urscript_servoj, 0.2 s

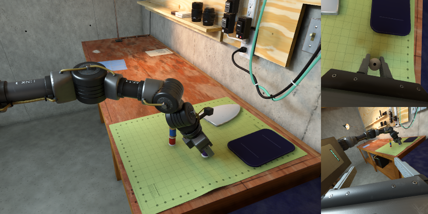R joints 65 43 -48 102 -49 45 -108, 488 -100 1160, -25 96 -10, 96 24 -11, 110. L joints 88 53 -100 45 -55 -12 -56, 661 700 928, 39 37 -84, 68 -73 0, 26. Torso joints 730. Camera 768 69 1489, -36 78 -52, 91 41 -2
servoj([1.1389, 0.7548, -0.8376, 1.7869, -0.8599, 0.7934, -1.8871]) # right
rq_move(0) # right
servoj([1.5430, 0.9227, -1.7443, 0.7769, -0.9550, -0.2080, -0.9729]) # left
rq_move(194) # left
set_torso([0.730])

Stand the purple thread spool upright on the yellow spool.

servoj([1.1380, 0.7559, -0.8364, 1.7894, -0.8592, 0.7928, -1.8861]) # right
servoj([1.6227, 0.9480, -1.7368, 0.8162, -1.0290, -0.2201, -0.9943]) # left
rq_move(255) # left
